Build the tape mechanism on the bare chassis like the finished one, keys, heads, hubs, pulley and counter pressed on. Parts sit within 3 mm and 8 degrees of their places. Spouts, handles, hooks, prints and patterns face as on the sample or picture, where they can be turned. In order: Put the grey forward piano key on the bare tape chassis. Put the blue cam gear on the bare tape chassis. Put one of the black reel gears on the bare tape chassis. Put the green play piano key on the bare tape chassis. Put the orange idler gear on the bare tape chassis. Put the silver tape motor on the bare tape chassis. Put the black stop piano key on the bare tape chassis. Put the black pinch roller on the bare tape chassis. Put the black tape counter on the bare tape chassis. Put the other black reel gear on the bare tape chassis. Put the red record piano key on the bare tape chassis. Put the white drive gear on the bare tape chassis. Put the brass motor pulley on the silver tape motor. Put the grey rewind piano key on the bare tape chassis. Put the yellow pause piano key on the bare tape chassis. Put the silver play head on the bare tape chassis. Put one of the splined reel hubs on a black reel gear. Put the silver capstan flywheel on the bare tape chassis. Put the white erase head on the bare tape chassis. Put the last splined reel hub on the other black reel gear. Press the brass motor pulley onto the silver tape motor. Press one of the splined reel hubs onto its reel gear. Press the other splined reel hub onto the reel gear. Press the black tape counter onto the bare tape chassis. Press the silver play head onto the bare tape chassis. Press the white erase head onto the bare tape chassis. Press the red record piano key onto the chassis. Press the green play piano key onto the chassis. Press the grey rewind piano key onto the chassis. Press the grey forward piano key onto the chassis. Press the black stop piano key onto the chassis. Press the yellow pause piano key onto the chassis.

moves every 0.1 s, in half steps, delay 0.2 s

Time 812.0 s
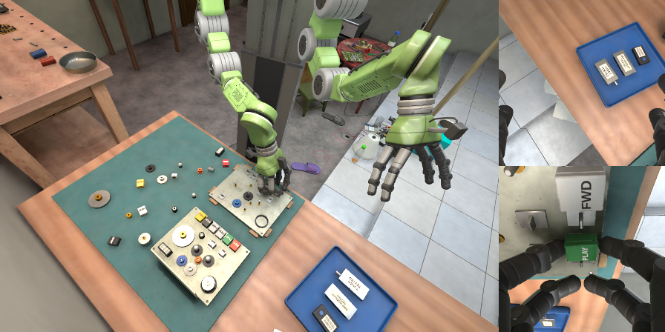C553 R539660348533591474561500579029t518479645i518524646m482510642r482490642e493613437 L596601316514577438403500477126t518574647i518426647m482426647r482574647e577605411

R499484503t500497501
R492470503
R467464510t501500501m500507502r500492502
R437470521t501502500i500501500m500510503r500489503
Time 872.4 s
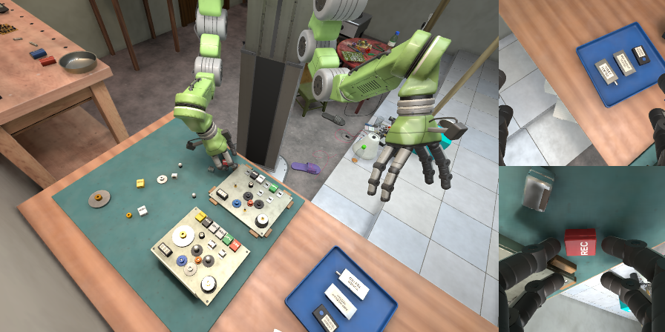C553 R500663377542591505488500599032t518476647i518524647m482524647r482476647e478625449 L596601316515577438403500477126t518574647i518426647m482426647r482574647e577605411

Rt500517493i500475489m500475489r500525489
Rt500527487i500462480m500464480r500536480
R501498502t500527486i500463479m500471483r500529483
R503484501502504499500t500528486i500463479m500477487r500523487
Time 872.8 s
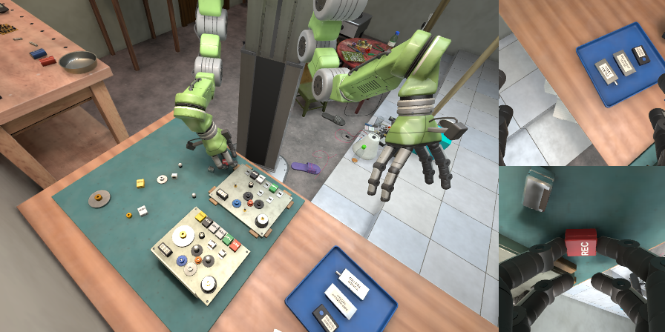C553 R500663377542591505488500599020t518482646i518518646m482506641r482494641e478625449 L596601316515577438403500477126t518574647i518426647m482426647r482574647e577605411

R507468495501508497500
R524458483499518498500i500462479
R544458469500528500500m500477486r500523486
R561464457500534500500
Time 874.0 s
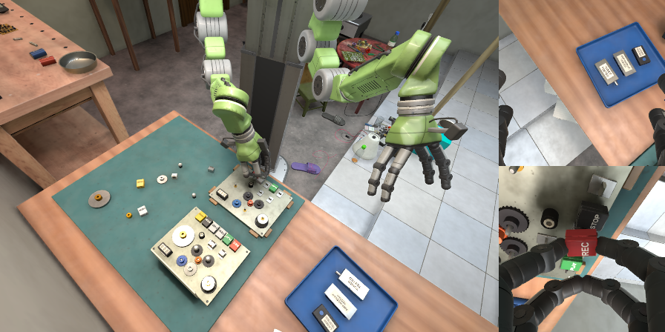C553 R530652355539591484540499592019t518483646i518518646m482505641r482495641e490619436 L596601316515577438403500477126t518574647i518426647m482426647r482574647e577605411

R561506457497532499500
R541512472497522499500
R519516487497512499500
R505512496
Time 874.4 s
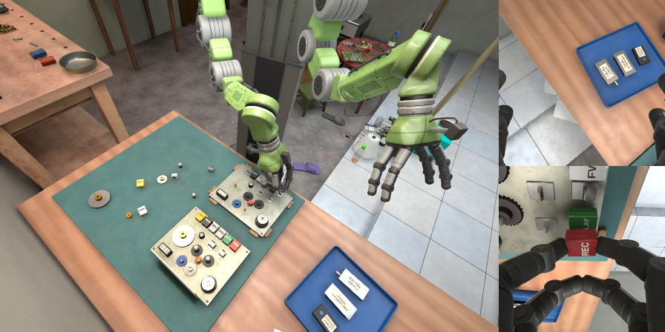C553 R543653345534591475560500580019t518483646i518518646m482505641r482495641e496616431 L596601316515577438403500477126t518574647i518426647m482426647r482574647e577605411

R499504503500502500500
hold
R499498503
R499500503
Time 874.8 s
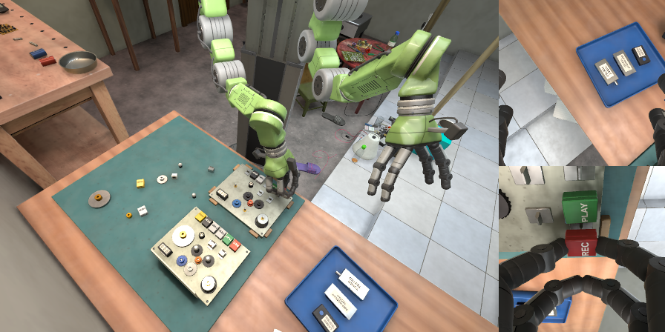C553 R544655344533591474563500578019t518483646i518518646m482505641r482495641e497617431 L596601316515577438403500477126t518574647i518426647m482426647r482574647e577605411

R497502503500498500500
R495506504498496501500
R497508503498496501500
R499508504
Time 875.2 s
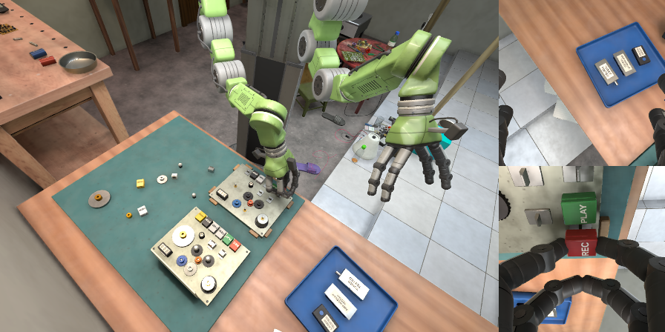C553 R544655344533591474562500578019t518483646i518518646m482505641r482495641e497617431 L596601316514577438403500477126t518574647i518426647m482426647r482574647e577605411

R499514504
R499520504
R497518503
hold
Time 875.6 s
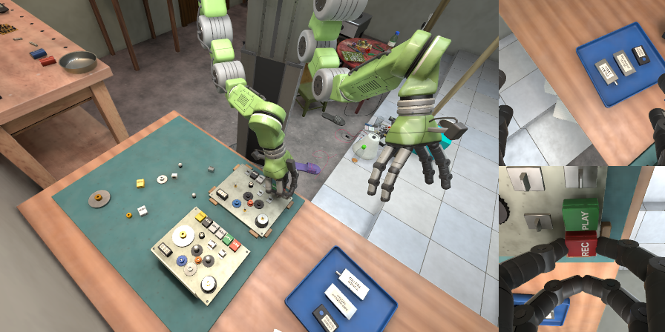C553 R544657344533590474561501579019t518483646i518518645m482505641r482495641e496618431 L596601316514577438403500477126t518574647i518426647m482426647r482574647e577605411

R498508505
hold
Rt501521491i500470486m500482490r500518490
Rt500507497i500489496m500494497r500506497
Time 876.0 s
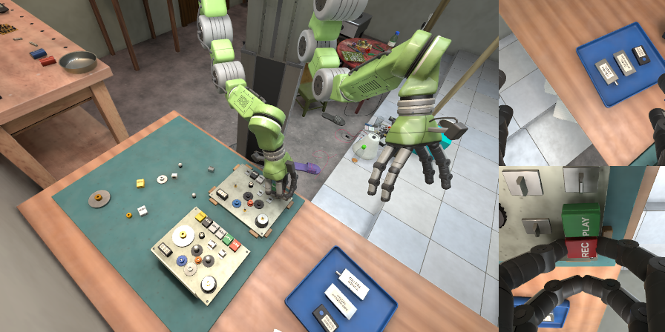C553 R544659344533590473561501579019t518482646i518518645m482505641r482495641e496618432 L596601316514577438403500477126t518574647i518426647m482426647r482574647e577605411

Rt500499500i500500501m500501500r500499500
Rt500499500i500501500
Rt500499500i500502500m500501500r500499500
Rt500499500i500502500m500502500r500498500
Rt500497500i500504500m500503500r500497500
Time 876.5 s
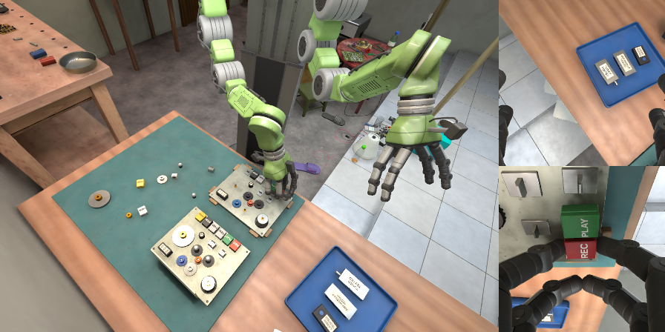C553 R544659345533591474561501579024t518480646i518519646m482507642r482493642e496618432 L596601316514577438403500477126t518574647i518426647m482426647r482574647e577605411

Rt500496500
Rt500496500i500501500
hold
R498496501
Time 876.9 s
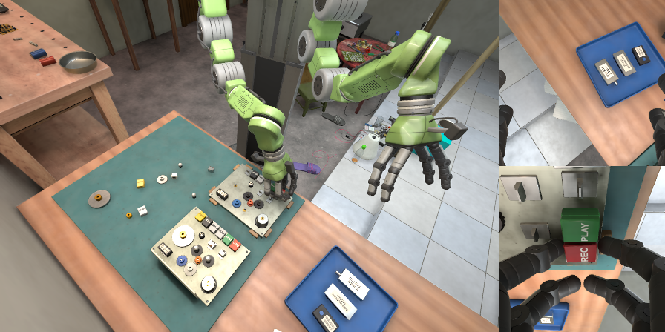C553 R544660345533591474561501579030t518477646i518523646m482510642r482490642e496618432 L596601316514577438403500477126t518574647i518426647m482426647r482574647e577605411

R498482501
R494466502m500504501r500496501
R469460507500502500500t500501500i500501500m500509503r500491503
R436464512500504500500t501501501m500511504r500489504
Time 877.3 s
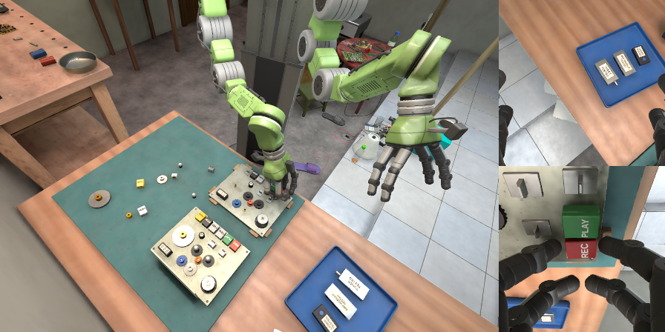C553 R544656344533591474561501579031t518475646i518522646m482511642r482489642e496617431 L596601316514577438403500477126t518574647i518426647m482426647r482574647e577605411

R411474513500506500500i500502500m500509503r500491503
R398488513500506500500m500506502r500494502
R395498515502506499500m500504501r500496501
R395502515502506499500
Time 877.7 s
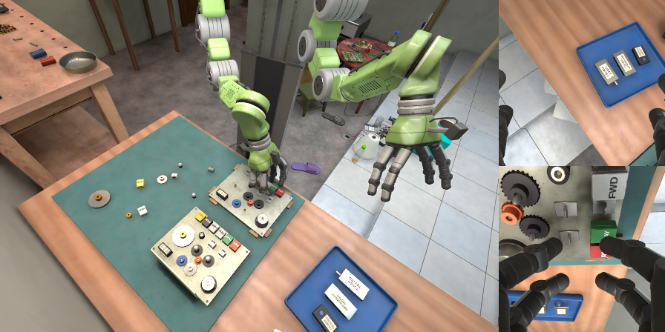C553 R528651346532590472564501577032t519476647i518524646m482522646r482478646e490619435 L596601316514577438403500477126t518574647i518426647m482426647r482574647e577605411

R395502515500506500500
R395504515500506500500
R395504515500506500500
R395504515501506502500
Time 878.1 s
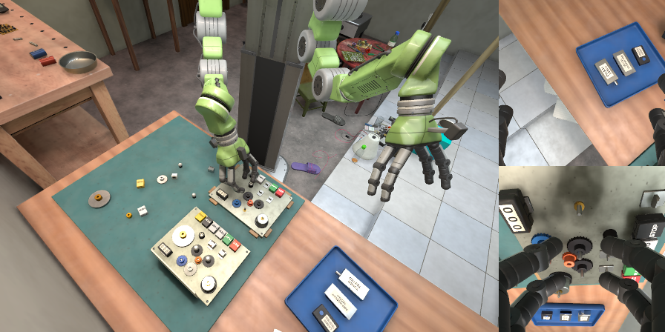C553 R506652349532590471567500574032t519476647i518524646m482524646r482476647e482621440 L596601316514577438403500477126t518574647i518426647m482426647r482574647e577605411

R395504515501506502500
R395504515500506500500
R395504515500506500500
R397502514501506502500
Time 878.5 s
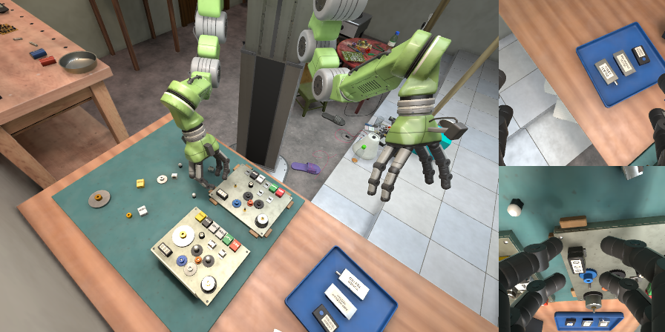C553 R484653352531590470570500571032t519476647i518524646m482524646r482476647e475622443 L596601316514577438403500477126t518574647i518426647m482426647r482574647e577605411

R397502514501506502500
R397504514500506500500
R401504514500506500500
R409504514501506502500
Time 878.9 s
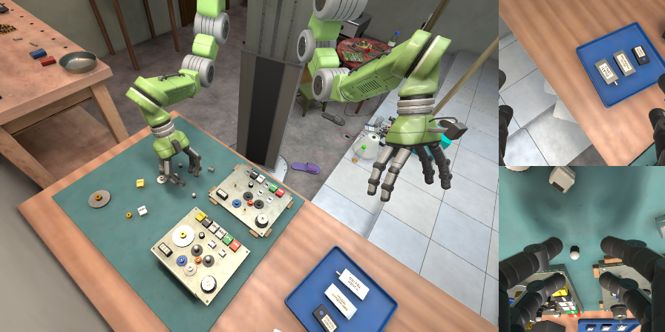C553 R463654354530590469573499568032t519476647i518524646m482524646r482476647e468621443 L596601316514577438403500477126t518574647i518426647m482426647r482574647e577605411

R436508510
R466514506
R489510504
Re500512500
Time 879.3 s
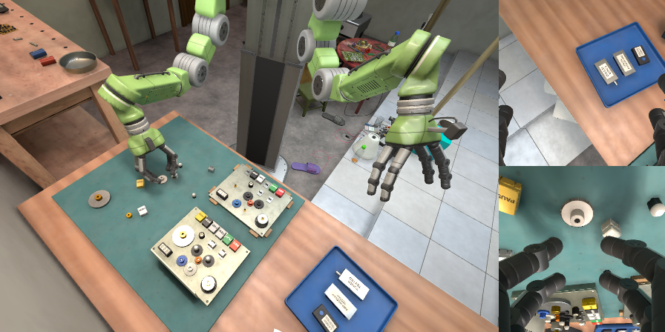C553 R449656356529591469575499566032t519476647i518524646m482524646r482476647e463620442 L596601316515577438403500477126t518574647i518426647m482426647r482574647e577605411

R499498503498502501500
hold
R501500502500500500500
R501500502
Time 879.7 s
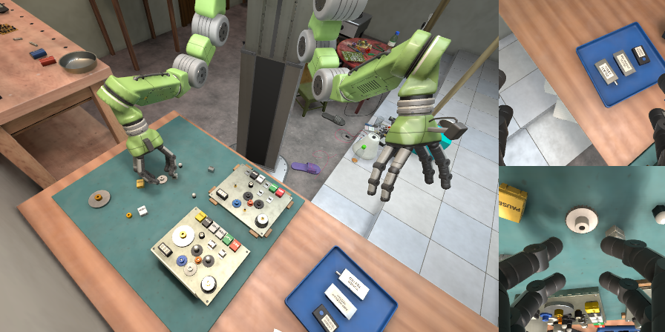C553 R448656356528590468575500566032t519476647i518524646m482524646r482476647e463621443 L596601316515577438403500477126t518574647i518426647m482426647r482574647e577605411

R501506502
R501514502
R501520504
R499522504
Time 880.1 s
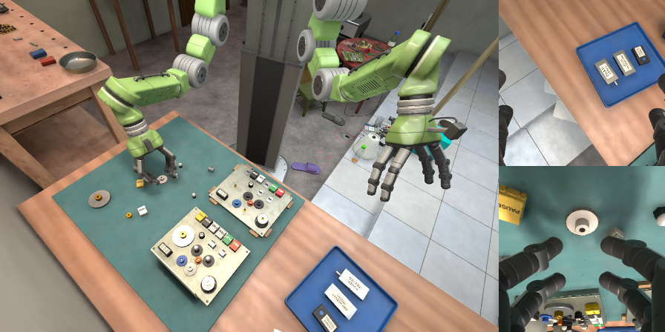C553 R448658356528591468575500566032t519476647i518524646m482524646r482476647e463622443 L596601316515577438403500477126t518574647i518426647m482426647r482574647e577605411

R499520504
R499514503
hold
hold
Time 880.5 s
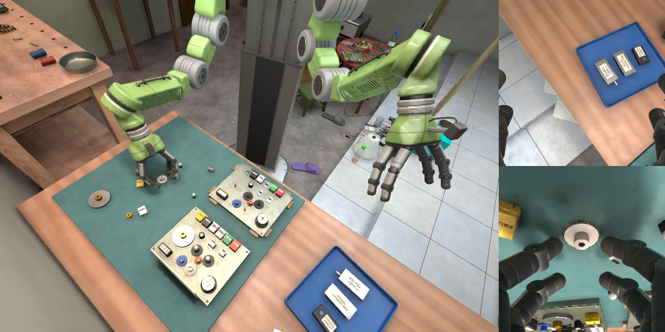C553 R448662356528591468575500566032t519476647i518524646m482524646r482476647e464623444 L596601316515577438403500477126t518574647i518426647m482426647r482574647e577605411

hold
hold
R501500502
R503500501
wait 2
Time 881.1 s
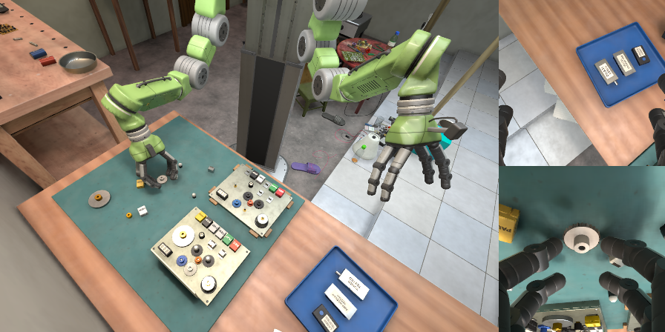C553 R449662356528591468575500566032t519476647i518524646m482524646r482476647e464623444 L596601316515577438403500477126t518574647i518426647m482426647r482574647e577605411

hold
R499496503
hold
R498496501
hold
R499498503
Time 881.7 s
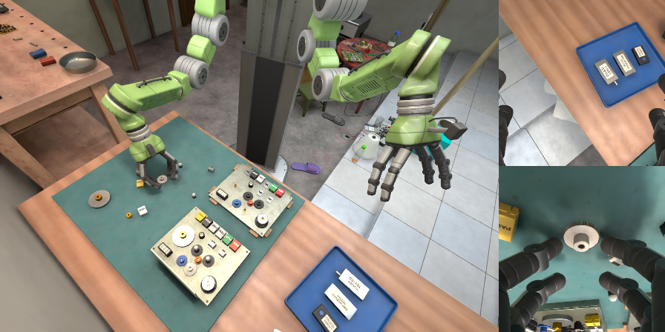C553 R448662356528591468575500566032t519476647i518524646m482524646r482476647e464623444 L596601316515577438403500477126t518574647i518426647m482426647r482574647e577605411

hold
Rt500503500i500498500m500497500r500503500
Rt500505500i500496500m500495500r500505500
Rt500505500
Rt500505500i500496500m500495500r500505500
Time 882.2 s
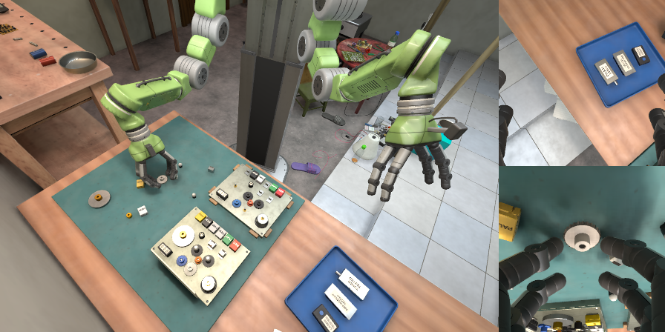C553 R448662356528591468575500566028t519479647i518523646m482522646r482478647e463623444 L596601316515577438403500477126t518574647i518426647m482426647r482574647e577605411

Rt500505500i500496500m500495500r500505500
Rt500505500m500495500r500505500
Rt500505500i500496500m500495500r500505500
Rt500505500i500496500m500495500r500505500
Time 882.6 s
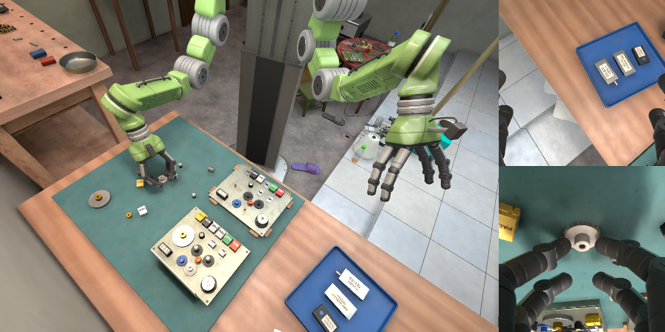C553 R448662356528591468575500566017t519485647i518518646m482516647r482484647e463623444 L596601316515577438403500477126t518574647i518426647m482426647r482574647e577605411

Rt500500499i500501500m500495500r500505500
Rt500505498i500495498m500496498r500505498
Rt500511495i500485494m500488494r500512494
Rt500517493i500476490m500481490r500519490
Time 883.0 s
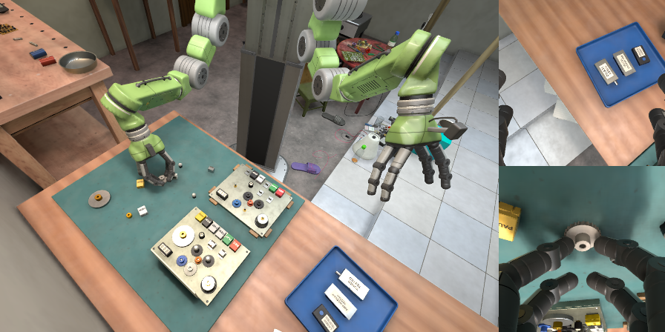C553 R448662356528591468575500566016t519486647i518519647m482510646r482490646e463623444 L596601316515577438403500477126t518574647i518426647m482426647r482574647e577605411

R501496502t500518491i500474488m500482490r500518490
R503482501501504502500t500515492i500479490m500483491
R510466498501508502500t500515493i500479491
R532456488500514500500
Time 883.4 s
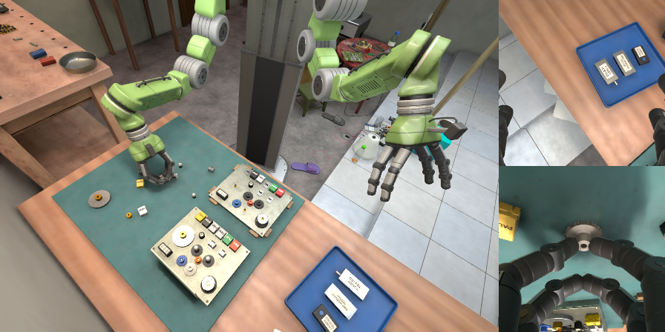C553 R448661356527591468576500565007t519491645i518514645m482505643r482495643e464623443 L596601316515577438403500477126t518574647i518426647m482426647r482574647e577605411

R558456477500520500500
R580464469500524500500
R592476465500526500500
R595484462497526499500
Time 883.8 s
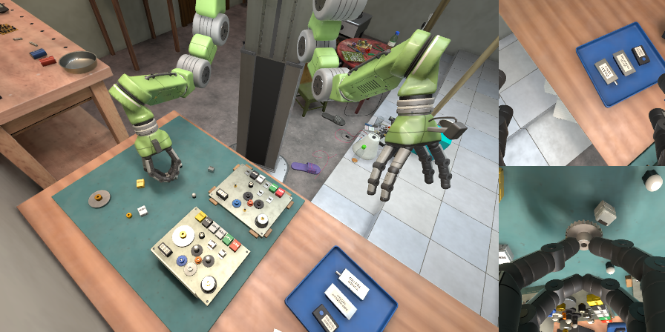C553 R459653352522591465584500555007t519491645i518514645m482505643r482495643e468621442 L596601316515577438403500477126t518574647i518426647m482426647r482574647e577605411

R595490462497526499500
R595494462499528498500
R595496462500528500500
R595498464498526501500
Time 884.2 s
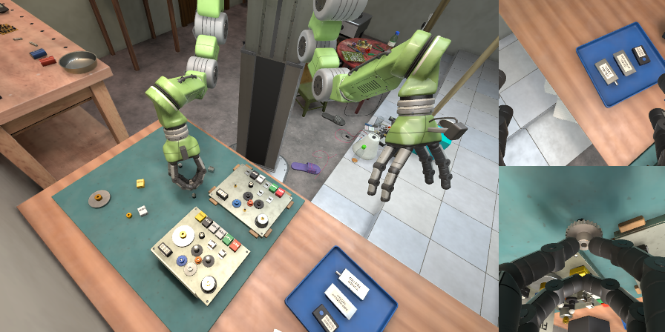C553 R478651343516591461593500538007t519491645i518514645m482505643r482495643e476620440 L596601316515577438403500477126t518574647i518426647m482426647r482574647e577605411

R595500464498526501500
R593500464499528498500
R592498465499528498500
R586500467497524499500
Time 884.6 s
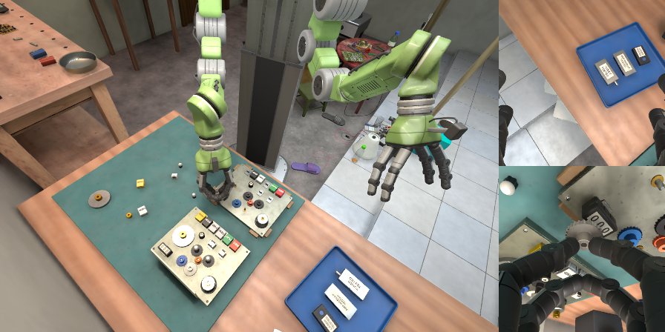C553 R498651335507591459598501519007t519491645i518514645m482505643r482495643e484617434 L596601316515577438403500477126t518574647i518426647m482426647r482574647e577605411

R577504472498522501500
R551512482498514501500
R525518493499508498500
R504516501
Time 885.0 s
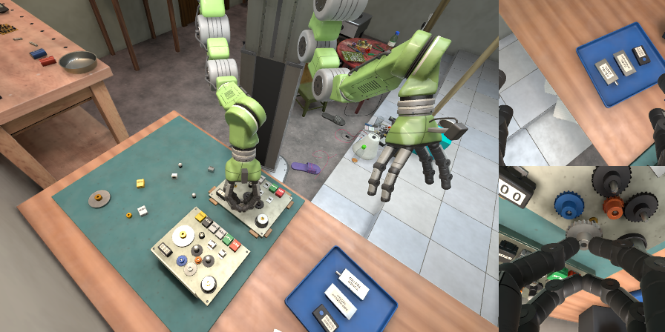C553 R513652328500591458600501503007t519491645i518514645m482505643r482495643e493613427 L596601316515577438403500477126t518574647i518426647m482426647r482574647e577605411

hold
hold
hold
R494502502
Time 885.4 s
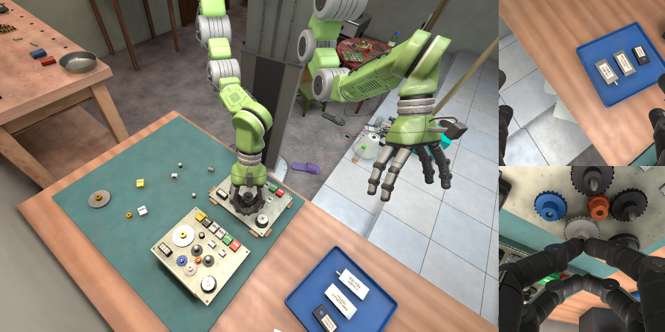C553 R514654328501591458600500502000t519495644i518509644m482505643r482495643e493613427 L596601316515577438403500477126t518574647i518426647m482426647r482574647e577605411

R492502501
Re500508494
hold
hold
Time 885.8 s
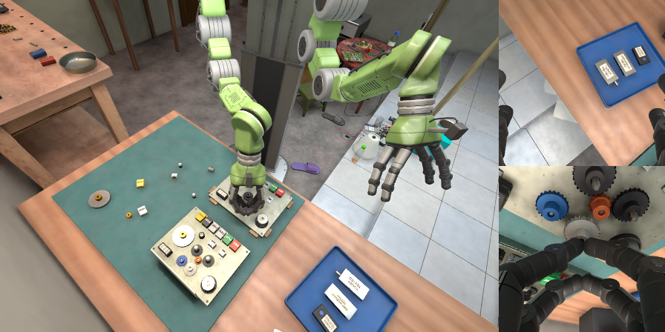C553 R513654328501591458600500502000t519494644i518509644m482505643r482495643e493614427 L596601316514577438403500477126t518574647i518426647m482426647r482574647e577605411

hold
hold
hold
R497498503
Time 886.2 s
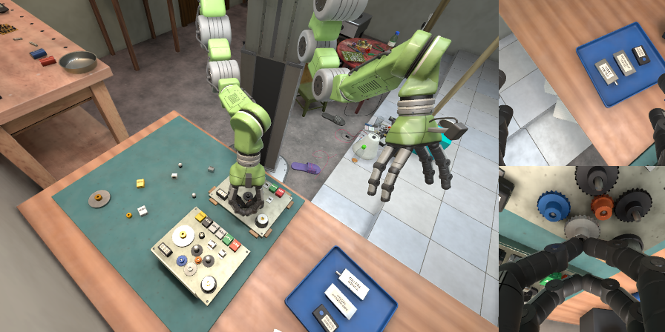C553 R513654328501591458600500502000t519494644i518509644m482505643r482495643e493614427 L596601316514577438403500477126t518574647i518426647m482426647r482574647e577605411

hold
hold
R496500501
R496504501
R496508501
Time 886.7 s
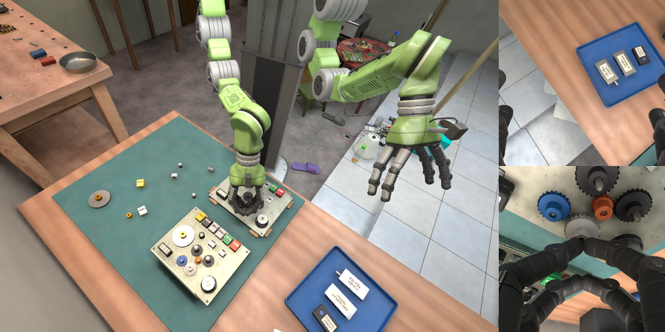C553 R513654328501591458600500502000t519494644i518509644m482505643r482495643e493614427 L596601316514577438403500477126t518574647i518426647m482426647r482574647e577605411

R497510503
R497510503499500503500
R497508503
hold
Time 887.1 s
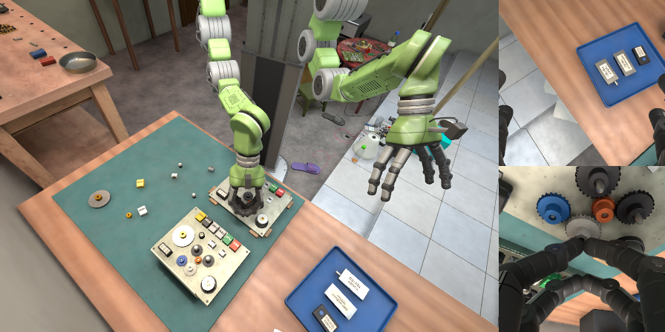C553 R513655328501591458600500502000t519495644i518509644m482505643r482495643e493615427 L596601316514577438403500477126t518574647i518426647m482426647r482574647e577605411

hold
R496502501
hold
Rr500517492
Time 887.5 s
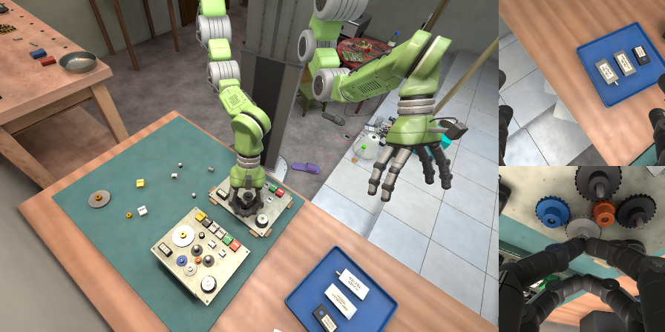C553 R513656328500590457600501502000t519495644i518510644m482505643r482495643e493615428 L596601316514577438403500477126t518574647i518426647m482426647r482574647e577605411

Rt500505497i500489494m500490495r500510495
Rt500494501i500500499m500503501r500497501
Rt500486503i500509502m500513503r500487503
Rt500485503i500510503m500513503r500487503
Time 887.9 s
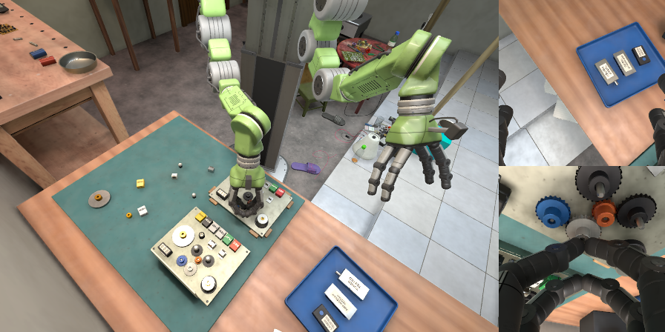C553 R513656328500590457600501502000t519495644i518510644m482506644r482494644e493615427 L596601316514577438403500477126t518574647i518426647m482426647r482574647e577605411

Ri500510503
Rt500497500m500505501
Ri500501500r500498500
R499494503
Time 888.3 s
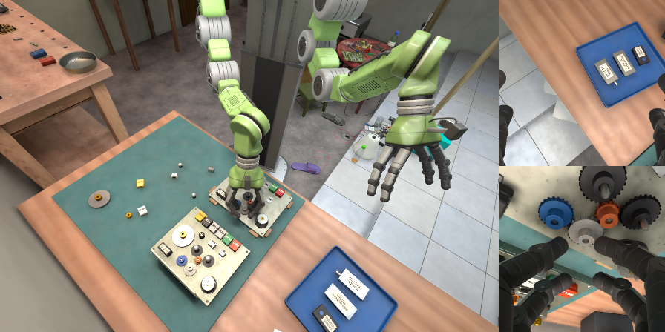C553 R513657328500591458600501502024t519480647i518520647m482518646r482482647e493615428 L596601316514577438403500477126t518574647i518426647m482426647r482574647e577605411

R497484503
R490472502500502500500
R460476500500510500500
R427486499500518500500
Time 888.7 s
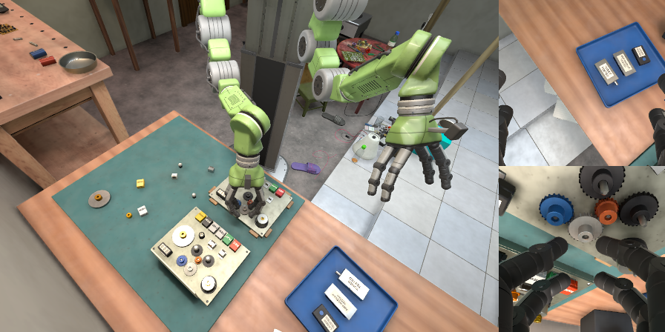C553 R512654328500590457600501502023t519481646i518520647m482519647r482481647e493614427 L596601316514577438403500477126t518574647i518426647m482426647r482574647e577605411

R406496498500522500500
R399498496499524498500
R394500496500524500500
R394500496500524500500
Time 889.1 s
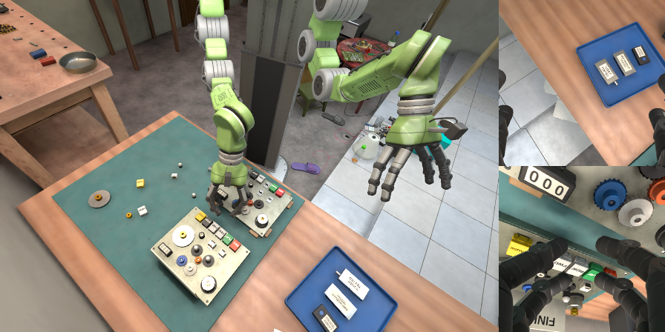C553 R495653327494591458599500487023t519481646i518520647m482519647r482481647e487614427 L596601316514577438403500477126t518574647i518426647m482426647r482574647e577605411

R394500496500524500500
R395500498498526501500
R395498498499526503500
R395500498501524502500
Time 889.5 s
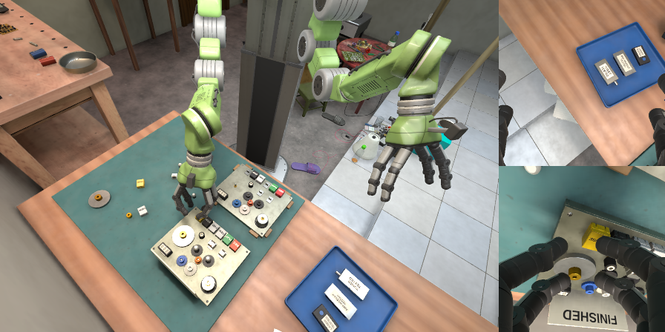C553 R473653325487591459596500470023t519481646i518520647m482519647r482481647e480614426 L596601316514577438403500477126t518574647i518426647m482426647r482574647e577605411

R394500496500524500500
R395500498500526500500
R397498497498526501500
R399500496498524501500
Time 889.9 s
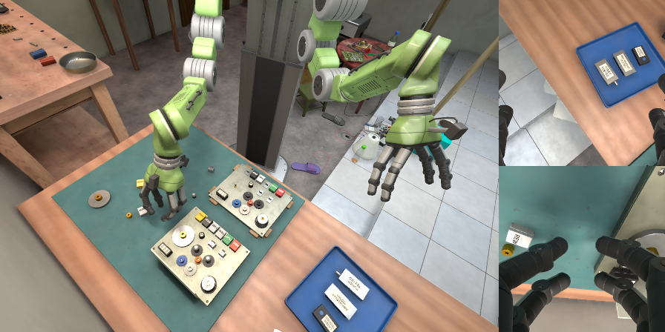C553 R451653324480591463589500454023t519481646i518520647m482519647r482481647e473611423 L596601316514577438403500477126t518574647i518426647m482426647r482574647e577605411

R402502499498522501500
R410500498501520502500
R439510501501516502500
R467516501
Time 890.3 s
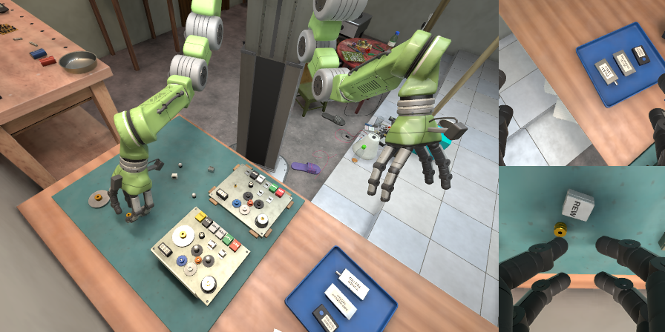C553 R431654323475591466580500440023t519481646i518520647m482519647r482481647e465608419 L596601316514577438403500477126t518574647i518426647m482426647r482574647e577605411

R491514503
R496502501498502501500
R501498502
hold
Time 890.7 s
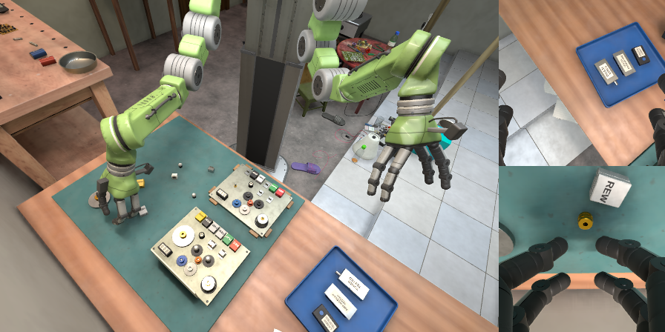C553 R426656323473590467578501437023t519481646i518520647m482519647r482481647e464607418 L596601316515577438403500477126t518574647i518426647m482426647r482574647e577605411

hold
hold
R501498502
R503498501
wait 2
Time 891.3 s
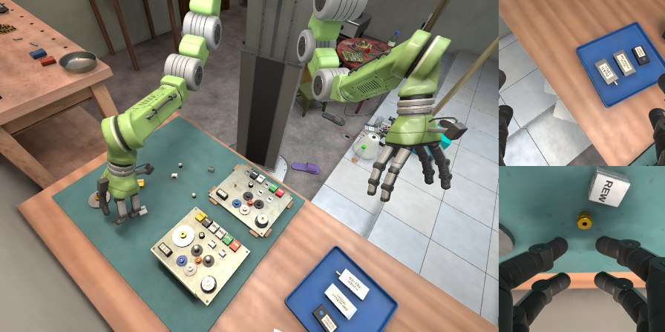C553 R426656323473590467577500437023t519481646i518520647m482519647r482481647e464607418 L596601316515577438403500477126t518574647i518426647m482426647r482574647e577605411

hold
R501508504
R504518505501498497500
R506526504
R503522503
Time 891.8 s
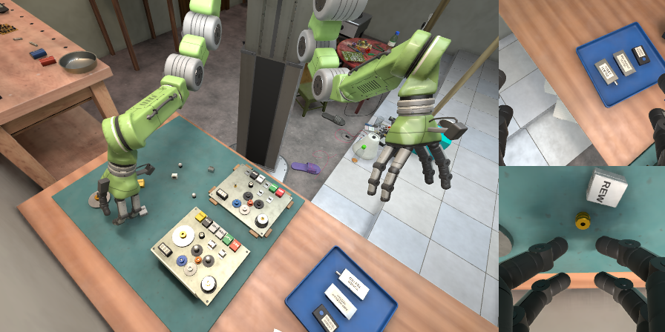C553 R427658323473590467578500437023t519481646i518520647m482519647r482481647e464608418 L596601316515577438403500477126t518574647i518426647m482426647r482574647e577605411

R501520504
R501514504
R501506502
hold
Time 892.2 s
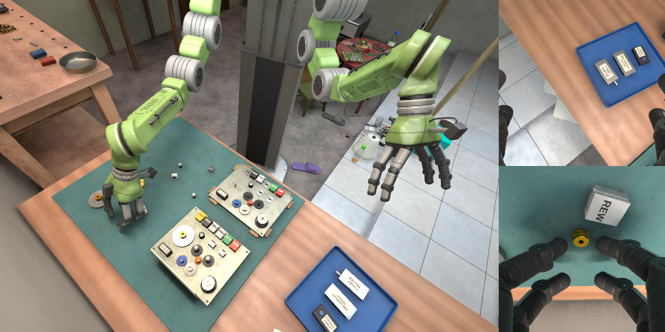C553 R428662323474591467578500437023t519481646i518520647m482519647r482481647e464609419 L596601316515577438403500477126t518574647i518426647m482426647r482574647e577605411

hold
Rt500504500i500495500m500495500r500505500
hold
Rt500504500i500495500m500495500r500505500
Rt500504500i500495500m500495500r500505500
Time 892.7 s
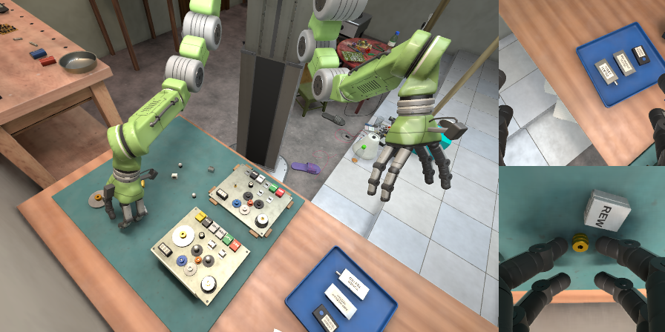C553 R428663323474591467578500437019t519483646i518518647m482517647r482483647e464609418 L596601316515577438403500477126t518574647i518426647m482426647r482574647e577605411

Rt500504500i500495500m500495500r500505500
Rt500504500i500495500
Rt500502499i500496498m500497498r500503498
R499500503t500505498i500491496m500493497r500507497
